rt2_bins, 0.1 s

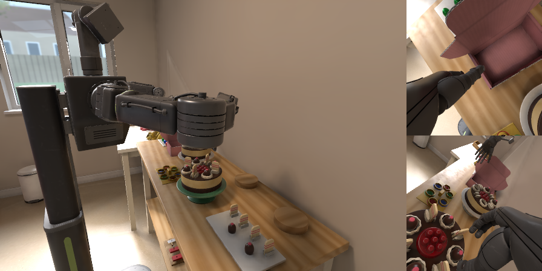R 413 -218 228, 0 1 -100, 32 95 1, 45, tips 12 10 104, 20 68 105, 6 68 105, -8 34 55, -18 33 50. L 454 305 211, -6 -71 -71, -7 -70 71, 11, tips 58 -74 73, 25 -94 100, 5 -101 106, -16 -95 100, -35 -81 87. Base. Camera -48 -823 486, 55 79 -27, 82 -57 0

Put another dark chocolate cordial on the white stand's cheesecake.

0 122 112 121 128 129 132 113 128 128 128 128 128 128 128 128 128 128 128 128 128 128 128 128 128 128 128 128 128 221 128 128 128 128 128 128 128 128 128 128 128 128 128 128 128 128 128 128
